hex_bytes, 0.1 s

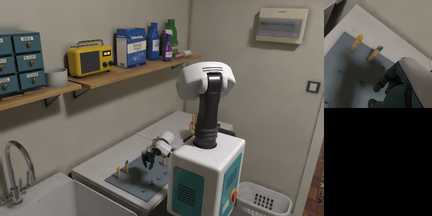R -52 798 1221, -1 100 1, -74 -1 67, 5, tips 15 32 125, 16 61 126, 6 44 74, -10 40 66, -22 39 59. Base. Camera 1761, 1 35 94, 100 -3 0

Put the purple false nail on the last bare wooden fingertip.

7F37B3876800800800F0D800800800800800800800800800800800800800800800800800800
